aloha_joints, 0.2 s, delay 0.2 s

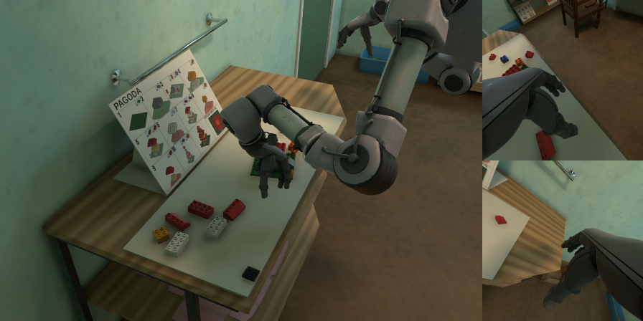R joints -6 6 135 0 -91 0, 401 -303 992, 1 -10 -100, 100 1 1, 96, tips 15 -12 123, 26 105 124, 5 106 125, -16 106 122, -40 102 103. L joints -17 43 117 66 -99 -60, 244 381 872, -29 26 -92, -1 96 27, 71, tips 15 -4 125, 24 -90 125, 5 -90 125, -11 -40 66, -27 -37 59. Torso joints 534. Base. Camera -239 1089 1583, 52 -62 -59, -77 -64 0
[-0.298, 0.752, 2.050, 1.158, -1.726, -1.055, 0.74, 0.015, -0.004, 0.125, 0.024, -0.090, 0.125, 0.005, -0.090, 0.125, -0.011, -0.040, 0.066, -0.027, -0.037, 0.059, -0.105, 0.102, 2.351, 0.002, -1.592, 0.003, 1.00, 0.015, -0.012, 0.123, 0.026, 0.105, 0.124, 0.005, 0.106, 0.125, -0.016, 0.106, 0.122, -0.040, 0.102, 0.103, 0.534, 0.000, 0.000, 0.000]

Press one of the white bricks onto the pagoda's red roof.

[-0.278, 0.719, 2.011, 0.932, -1.729, -0.474, 0.74, 0.015, -0.003, 0.124, 0.025, -0.090, 0.125, 0.005, -0.089, 0.125, -0.011, -0.040, 0.066, -0.027, -0.037, 0.060, -0.105, 0.101, 2.351, 0.002, -1.593, 0.003, 1.00, 0.015, -0.012, 0.123, 0.026, 0.105, 0.124, 0.005, 0.106, 0.125, -0.016, 0.106, 0.122, -0.040, 0.102, 0.103, 0.534, 0.000, 0.000, 0.000]
